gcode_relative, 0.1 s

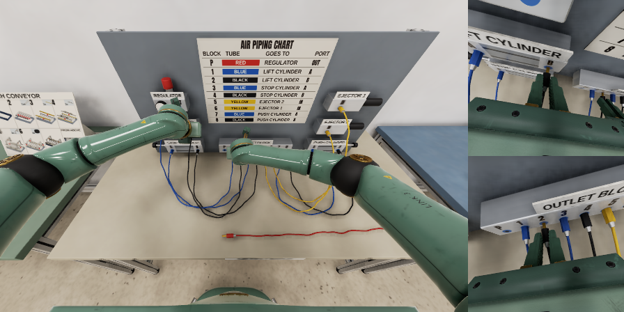R 629 -27 875, 67 0 -74, 0 -100 0, 12. L 629 171 985, 66 2 -75, 1 -100 -2, 12. Base. Head 0 47. Camera 141 0 1386, 68 0 -73, 0 -100 0

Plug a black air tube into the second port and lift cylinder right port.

T1 G91 G1 X3.9 Y0.0 Z0.1 A0.0 B0.0 C0.0 S0.0
T2 G91 G1 X3.9 Y0.0 Z0.1 A0.0 B0.0 C0.0 S0.2
